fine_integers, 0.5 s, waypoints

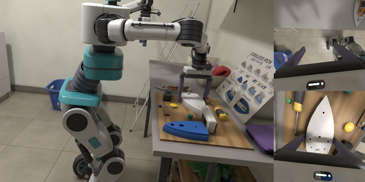R 491 -150 26, 0 0 -100, -100 3 0, 124. L 300 356 211, 0 0 -100, 0 -100 0, 128. Base. Camera 24 -1151 451, 16 92 -36, 99 -14 10
49096,-15049,2597,-21917,22482,-34,12408,29975,35554,21133,31415,4,1,12800,0,0,0

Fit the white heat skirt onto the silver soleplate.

49089,-15050,4943,-21906,22489,-27,10150,29976,35553,21133,31415,3,1,12800,-1,-2,1
